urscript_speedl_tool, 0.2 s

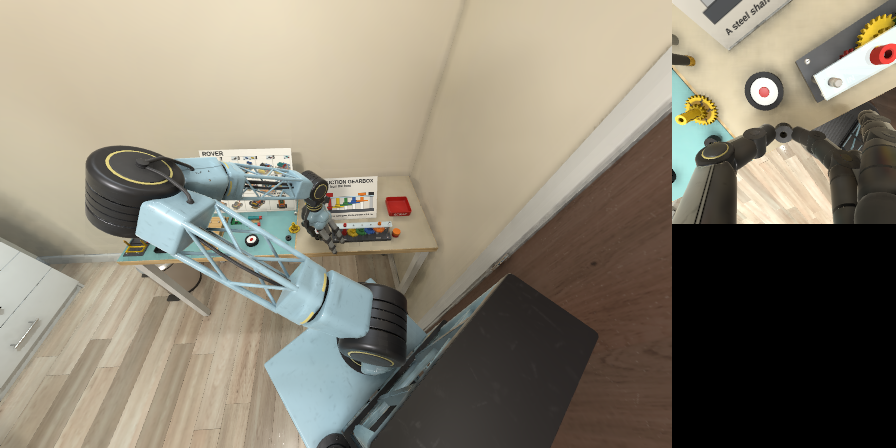R -79 771 583, 0 100 1, 85 0 -52, 19, tips 0 -23 175, 30 104 172, 0 20 177, -30 103 172. Base. Camera 1635, 0 77 64, 100 0 0

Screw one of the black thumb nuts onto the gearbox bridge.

speedl(in_tool([0.140, 0.083, -0.169, 0.01, 0.01, 0.45]), a=5)
rq_move(247)
set_thumb([0.000, 0.000, 0.000])
set_index([0.000, 0.000, 0.000])
set_middle([0.000, 0.000, 0.000])
set_ring([0.000, -0.010, 0.007])
set_base([0.000, 0.000, 0.00])
